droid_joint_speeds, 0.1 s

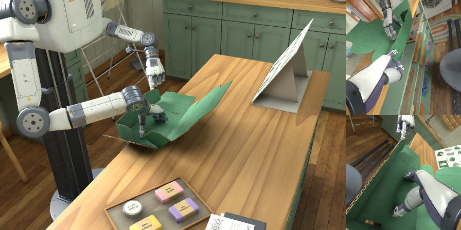R joints 15 24 -47 102 54 -66 -46, 377 -8 815, 1 3 -100, 2 100 3, 96, tips 15 -13 123, 21 106 124, 4 105 125, -12 107 121, -28 104 102. L joints -45 22 17 123 66 -60 -67, 236 267 817, 5 -7 -100, -60 79 -9, 0, tips 26 -84 87, 28 -143 97, 5 -40 64, -10 -38 58, -21 -38 55. Torso joints 801. Base. Camera 996 -985 1624, -39 74 -55, 89 45 -3

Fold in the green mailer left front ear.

[0.00, 0.00, 0.00, 0.01, -0.01, -0.01, 0.01, 0.00, 0.000, 0.000, 0.000, 0.000, 0.000, 0.000, -0.006, 0.012, 0.006, 0.000, 0.000, 0.000, 0.000, 0.000, 0.000, 0.65, 0.40, -0.38, -0.40, 0.22, -0.32, -0.24, 1.00, 0.000, 0.000, 0.000, 0.000, 0.000, 0.000, 0.000, 0.000, 0.000, 0.000, 0.000, 0.000, 0.000, 0.000, 0.000, -0.001, 0.000, 0.000, 0.00]
